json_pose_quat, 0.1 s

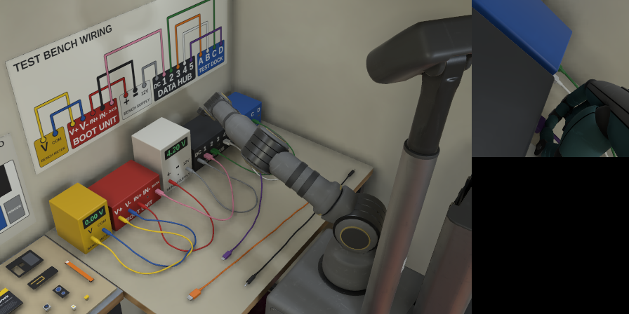R 566 -235 35, 6 -3 -100, -14 -99 2, 0, tips 14 33 91, 16 44 92, 6 38 53. Base. Camera -225 846 995, 47 -64 -61, -80 -60 2
{"arm": {"position": [0.566, -0.235, 0.035], "rotation": [0.013, 0.997, -0.068, 0.029], "gripper": 0.000, "thumb": [0.014, 0.033, 0.091], "index": [0.016, 0.044, 0.092], "middle": [0.006, 0.038, 0.053]}, "base": [0.000, 0.000, 0.000]}

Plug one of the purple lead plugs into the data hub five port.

{"arm": {"position": [0.572, -0.234, 0.035], "rotation": [0.016, 0.997, -0.063, 0.033], "thumb": [0.019, 0.055, 0.073], "index": [0.021, 0.022, 0.073]}}
